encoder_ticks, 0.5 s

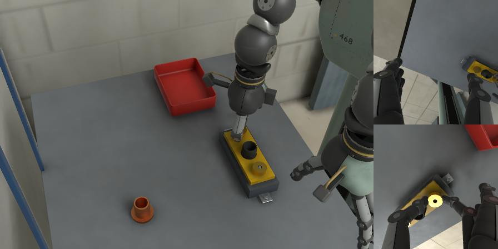R joints 138 18 -126 119 -52 30 -23, 441 -77 63, 1 0 -100, -86 -51 0, 21, tips 0 -21 143, 23 89 139, 0 17 145, -23 89 139. L joints 144 27 -129 98 -75 44 -119, 523 200 183, 0 0 -100, 0 -100 0, 126, tips 0 76 145, 23 -74 147, 0 -74 147, -23 -74 147. Torso joints 603. Base. Camera 958 329 785, -44 -50 -74, -76 65 2
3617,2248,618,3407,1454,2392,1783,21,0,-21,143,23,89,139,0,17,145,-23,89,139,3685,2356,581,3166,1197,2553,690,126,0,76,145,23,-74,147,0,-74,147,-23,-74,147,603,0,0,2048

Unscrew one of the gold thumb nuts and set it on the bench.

3635,2243,607,3407,1469,2406,1701,6,0,-2,136,23,79,145,0,-15,129,-23,79,145,3685,2356,581,3166,1197,2553,690,126,0,76,145,23,-74,147,0,-74,147,-23,-74,147,602,0,0,2048
